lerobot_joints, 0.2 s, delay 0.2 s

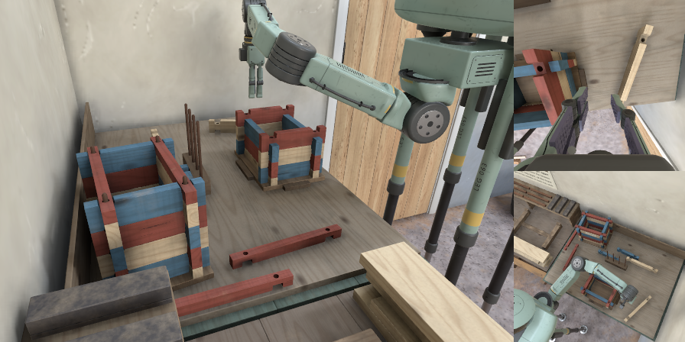R joints 12 112 81 86 -112 -100 -94, 500 -453 1007, 0 1 -100, -15 -99 -1, 38. Torso joints 617. Base. Camera 923 672 1340, -32 -82 -47, -93 36 1
{"j1.pos": 12.2, "j2.pos": 112.3, "j3.pos": 80.8, "j4.pos": 86.1, "j5.pos": -112.2, "j6.pos": -100.4, "j7.pos": -93.5, "grip.pos": 32, "t1.pos": 616.9, "forward.pos": 0.0, "left.pos": 0.0, "turn_left.pos": 0.0}

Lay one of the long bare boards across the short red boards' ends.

{"j1.pos": 25.5, "j2.pos": 107.7, "j3.pos": 87.3, "j4.pos": 71.5, "j5.pos": -106.0, "j6.pos": -97.9, "j7.pos": -81.3, "grip.pos": 32, "t1.pos": 616.5, "forward.pos": 0.0, "left.pos": 0.0, "turn_left.pos": 0.0}
